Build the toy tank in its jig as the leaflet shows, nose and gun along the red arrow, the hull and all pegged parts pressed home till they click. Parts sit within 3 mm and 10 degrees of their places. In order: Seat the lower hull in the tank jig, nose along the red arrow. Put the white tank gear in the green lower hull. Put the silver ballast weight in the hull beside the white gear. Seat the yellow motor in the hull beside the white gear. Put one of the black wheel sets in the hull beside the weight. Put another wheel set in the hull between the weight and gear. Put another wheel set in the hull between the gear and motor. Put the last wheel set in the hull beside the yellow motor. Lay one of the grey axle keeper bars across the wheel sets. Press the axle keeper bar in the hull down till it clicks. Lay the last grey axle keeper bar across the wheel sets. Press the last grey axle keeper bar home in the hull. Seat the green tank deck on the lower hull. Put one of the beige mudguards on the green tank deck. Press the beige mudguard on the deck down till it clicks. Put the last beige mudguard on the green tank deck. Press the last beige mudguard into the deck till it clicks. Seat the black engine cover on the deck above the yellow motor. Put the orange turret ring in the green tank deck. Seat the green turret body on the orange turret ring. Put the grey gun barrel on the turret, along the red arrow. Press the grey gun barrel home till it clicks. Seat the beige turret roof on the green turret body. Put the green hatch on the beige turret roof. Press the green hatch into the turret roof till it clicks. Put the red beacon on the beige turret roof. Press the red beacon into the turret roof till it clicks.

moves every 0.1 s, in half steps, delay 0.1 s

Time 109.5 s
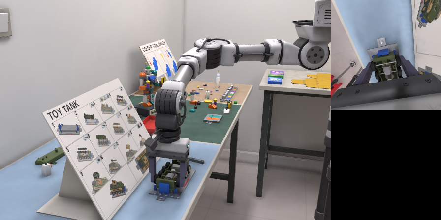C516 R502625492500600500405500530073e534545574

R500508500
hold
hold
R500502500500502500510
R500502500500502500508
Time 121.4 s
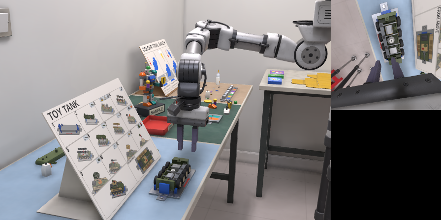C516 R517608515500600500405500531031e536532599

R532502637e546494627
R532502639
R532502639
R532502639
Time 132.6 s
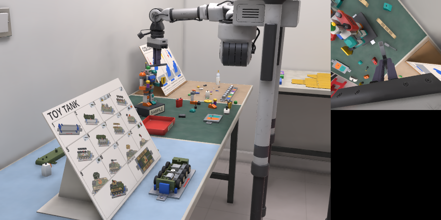C516 R488578710500600501441499581010e573515677

R452422394500490498500e474492500
R458430389500490498500e471482496
R466448378498488500500e478472491
R479468370498488500500e483490496
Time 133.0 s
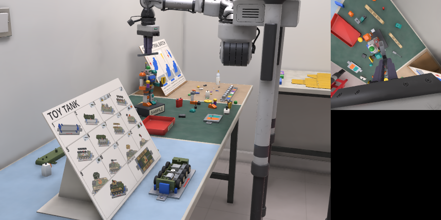C516 R478562689500600501435500576010e568512676

R494496363498488500500e489514506
R505516364500488500500e493516507
R515532364500488500500
R519540366498488500500
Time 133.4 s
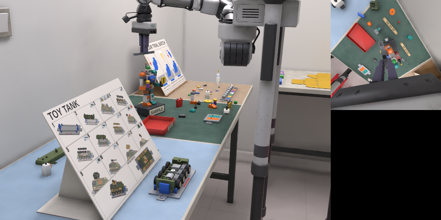C516 R476559662500600501429499571010e566512676

R521544366498488498500
R519544366498488498500e457528510
R519544366498488500500e445532510
R519544366498488500500e434520503
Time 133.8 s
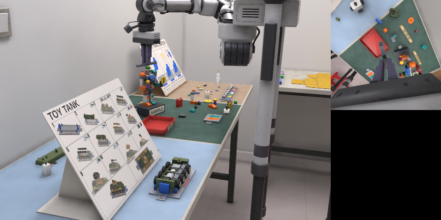C516 R481567635500600501424500565010e561512677

R519542368500490500500
R519542366500490498500
R519542366498488500500e392514481
R519542364498488500500e375526474
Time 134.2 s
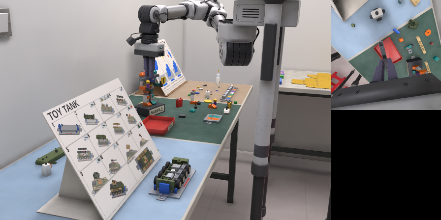C516 R485575609500600501419499559010e546513675

R519544364498488500500e366518457
R521542366498488500500
R521542366498488500500
R521540366498488500500
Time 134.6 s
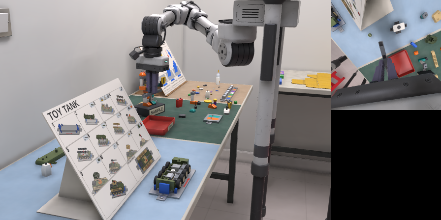C516 R489584582500600500414500551010e520516667

R519540364500490500500
R517540364500490500500
R519542364498488500500
R519542366498488500500e407524360
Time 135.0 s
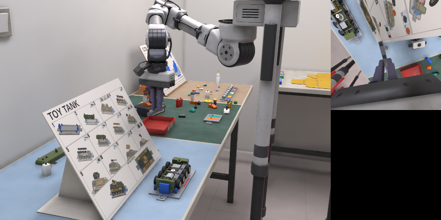C516 R493592556500600501411500545010e494514644

R519540366498488500500
R519540366498488500500
R517540366498488500500
R518542372498490500500
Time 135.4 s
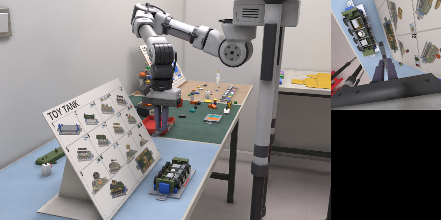C516 R498600529500600501407500537010e478518615

R513546397498492500500
R510554426498494500500
R502552457
R499544478500498500500
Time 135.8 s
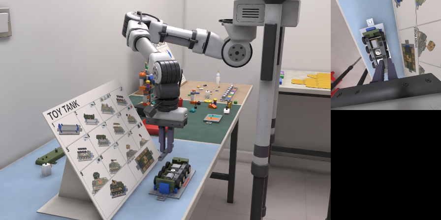C516 R501610508500600500405500531010e473525591

R499530492
R500518498
R500508500
hold
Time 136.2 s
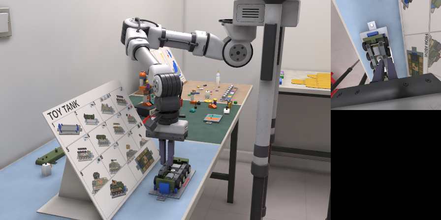C516 R501617506500600500405500530010e473530587

hold
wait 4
R498506502498500502500
R499512504
R499516504
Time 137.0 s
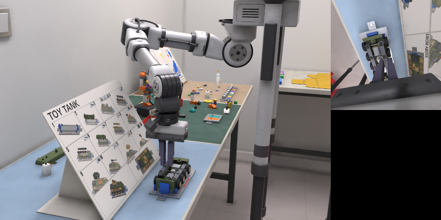C516 R501617506500600500405500530010e473530587

R500512502
R500510500
R500508500
R500508500
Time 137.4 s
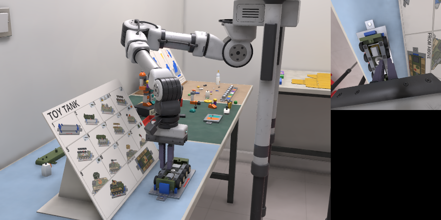C516 R501620506499600500405499530010e472531587

R500508500
hold
hold
R500506500500500502506
hold
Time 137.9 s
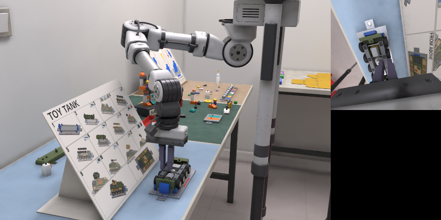C516 R501621506499600499405500530010e472532587

hold
hold
R502502500
R500494500
R496490503500500498500
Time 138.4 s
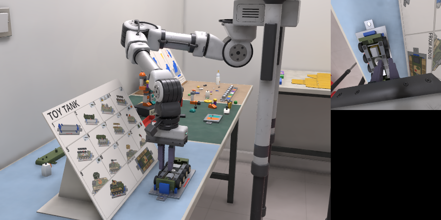C516 R501621506499600499405499530016e472531587

R487490506
R483498507502502498500
R486508504
R492516503
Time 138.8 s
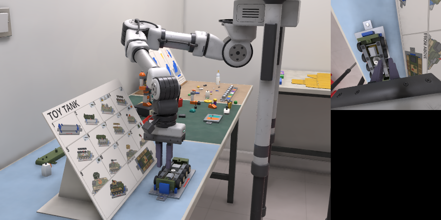C516 R499619507500600500405500531016e472531589

R496520503
R498524500
R498530500
R498534500
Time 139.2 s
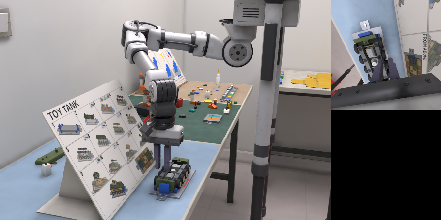C516 R498621507500600500405500531016e472532589

hold
R498526502
R498514502
R498506502
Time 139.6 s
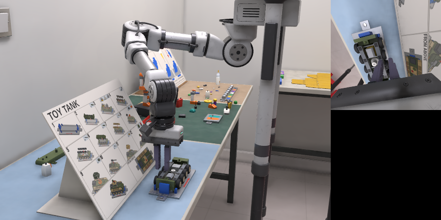C516 R498621507501600500405501531016e472532589

hold
hold
R498490500
R498470500
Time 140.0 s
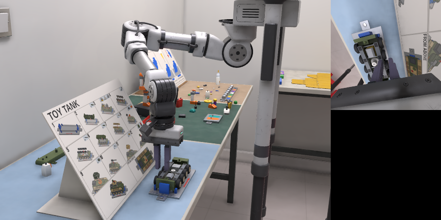C516 R498621507500600500405500531017e472532589

R494434503
R491404505500500500540
R476382514500500500540
R462374520500500500540
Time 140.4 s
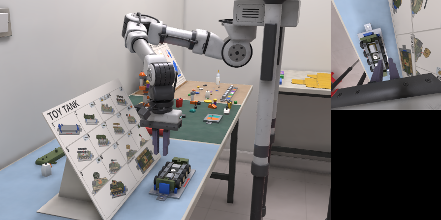C516 R497607508500600500405500531016e473525592

R453372523500500500540
R451372523500500500531e511480547
R449372526e508490541
R443376528
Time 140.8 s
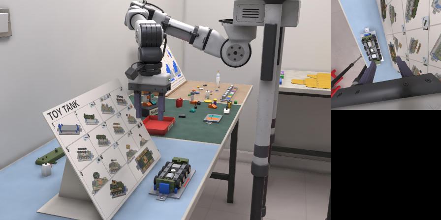C516 R488581512500600500405500531059e477516601

R430384534
R419398538
R402422547500502498500
R388444552
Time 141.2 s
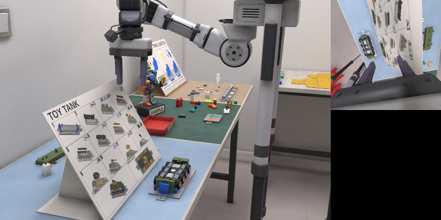C516 R473559519500600500405500532062e480511608

R377470558500502500500
R375490558500502502500
R375512558
R377530558502502500500
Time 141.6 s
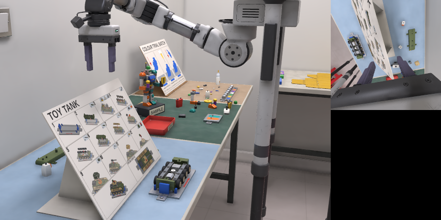C516 R449553530500600499406500533062e481511613

R386558553502504500500e490530501
R397582545e488538500
R414604537
R430620530
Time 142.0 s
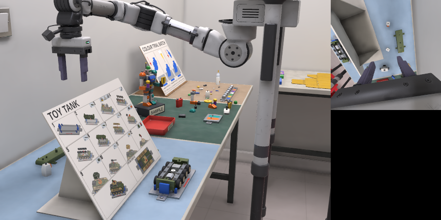C516 R427565540501600500406501535062e479517614

R441630527
R447630524500502502500
R449626524
R453622521
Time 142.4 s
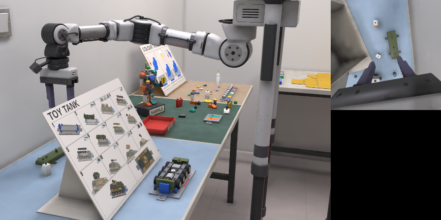C516 R415590546501600500406501535062e475530614

R462608518
R473590512
R485566506
R492550503
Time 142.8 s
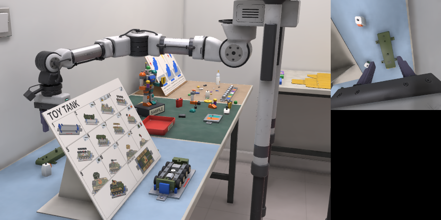C516 R409610549501600500406501535062e473541611

R498532500
R498520500
hold
R500502500
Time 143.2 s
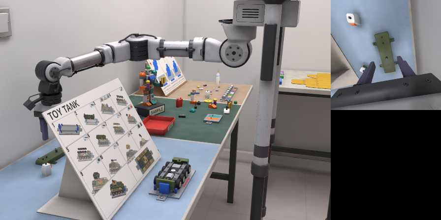C516 R408617549501600500406500535062e473545611

hold
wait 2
R500512502500502500500
R500528502
R501550504
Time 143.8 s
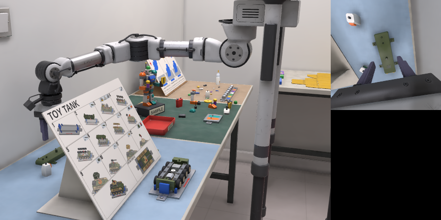C516 R408617549500600500407500536062e473546611

R498560502
R500556502
R500540500
R500520500
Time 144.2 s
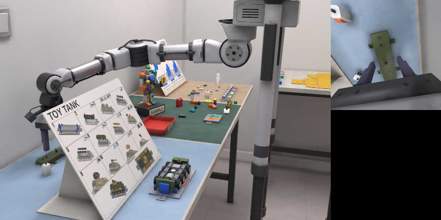C516 R408628550501600500407501536062e473551610

hold
hold
R500500500500500500476
hold
hold
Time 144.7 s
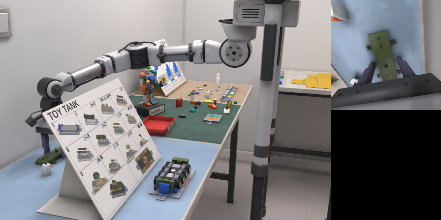C516 R408630550500600500407500536062e473552609

hold
hold
hold
hold
R500500500500500500490
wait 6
R500484500
R500464500
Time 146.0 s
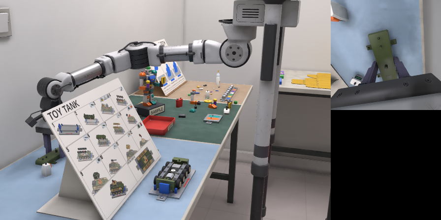C516 R408630550500600500407500536045e473552609

R502430500
R504404497
R511380494
R523370489
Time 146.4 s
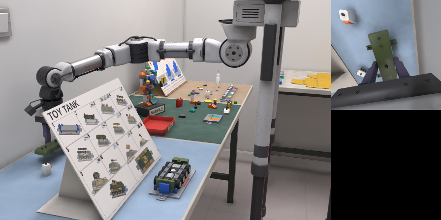C516 R408618549500600500407500536045e473546611

R534366485
R542368480
R547372477500498500500
R549372477
